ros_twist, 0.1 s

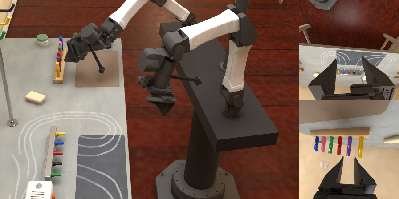R 645 -131 104, 81 -45 -38, 48 88 -1, 32. L 362 360 198, 28 2 -96, -8 100 0, 75. Camera 713 1489 1163, -21 -76 -62, -97 22 5

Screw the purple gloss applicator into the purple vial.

right_twist: {linear: {x: -0.137, y: 0.101, z: 0.103}, angular: {x: 0.03, y: -0.04, z: 0.02}}
right_gripper: {position: 0.032}
left_twist: {linear: {x: 0.000, y: 0.000, z: 0.000}, angular: {x: 0.00, y: 0.00, z: 0.00}}
left_gripper: {position: 0.075}
